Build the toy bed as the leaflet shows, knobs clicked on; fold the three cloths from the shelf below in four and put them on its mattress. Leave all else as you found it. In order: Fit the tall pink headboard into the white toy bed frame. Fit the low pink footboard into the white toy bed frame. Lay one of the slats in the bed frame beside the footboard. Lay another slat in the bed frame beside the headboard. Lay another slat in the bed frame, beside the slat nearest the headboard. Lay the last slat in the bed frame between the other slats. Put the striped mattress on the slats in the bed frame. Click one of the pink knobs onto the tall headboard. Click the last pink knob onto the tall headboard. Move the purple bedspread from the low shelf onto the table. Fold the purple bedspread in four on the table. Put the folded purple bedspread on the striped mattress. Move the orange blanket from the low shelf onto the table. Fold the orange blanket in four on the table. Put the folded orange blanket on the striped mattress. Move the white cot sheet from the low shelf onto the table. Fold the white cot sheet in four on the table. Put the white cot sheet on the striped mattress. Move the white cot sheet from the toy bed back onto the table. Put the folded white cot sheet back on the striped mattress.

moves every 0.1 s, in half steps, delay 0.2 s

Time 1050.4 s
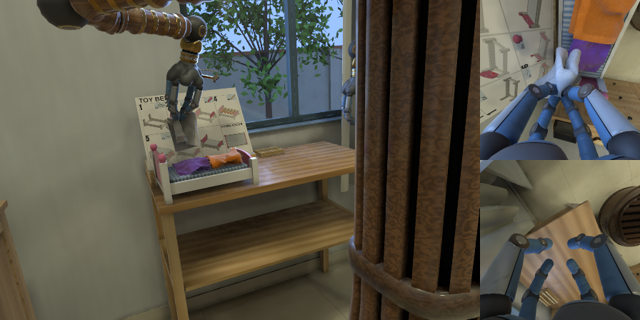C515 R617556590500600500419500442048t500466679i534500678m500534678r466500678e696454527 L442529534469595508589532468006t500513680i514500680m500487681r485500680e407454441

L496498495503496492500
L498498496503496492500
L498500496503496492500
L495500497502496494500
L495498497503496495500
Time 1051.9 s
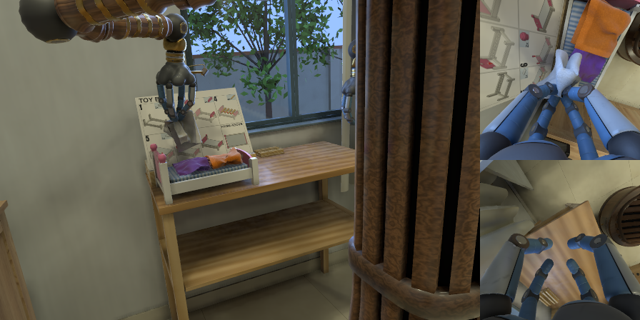C515 R617556589500600500419500442048t500466679i534500678m500534678r466500678e696454527 L440529533487598513597515483006t500513680i514500680m500487681r485500680e403462430

L498498496502496494500
L498498496503496495500
L498500496504494493500
L498500496503496492500
L498500496502498494500e499502494
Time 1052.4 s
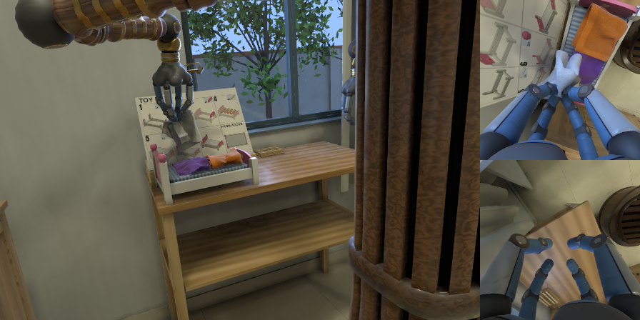C515 R617556590500600500419500442048t500466679i534500678m500534678r466500678e696454528 L439529533493599515599509487006t500513680i514500680m500487681r485500680e402465426

L498500496502498497500
L498498499501498498500
hold
hold
hold
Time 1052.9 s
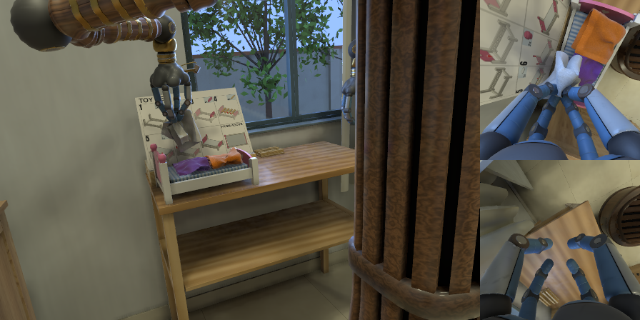C515 R617556589500600500419500442048t500466679i534500678m500534678r466500678e696454528 L438530533497599516599504490006t500513680i514500680m500487681r485500680e402466424

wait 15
L499500497502500501500
L497500498503500502500
L496502500505500503500
L496504500507500504500
L493506500507500507500
